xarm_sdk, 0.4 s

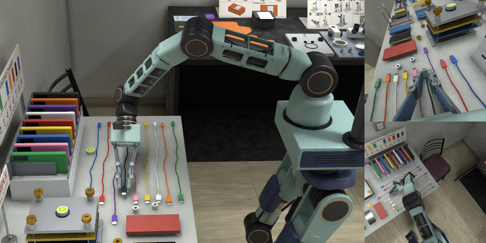R 593 45 39, 3 71 -70, 100 -4 0, 15. Base. Camera 532 1285 1041, -8 -84 -53, -100 7 4
arm.set_servo_cartesian([593.4, 45.1, 39.3, 179.7, -45.5, 87.8])
arm.set_gripper_position(93)
base.move(0.0, 0.0, 0.0)

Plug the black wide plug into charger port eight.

arm.set_servo_cartesian([592.6, 30.9, 126.5, 179.7, -45.2, 75.0])
arm.set_gripper_position(0)
base.move(-0.1, -0.1, 0.0)
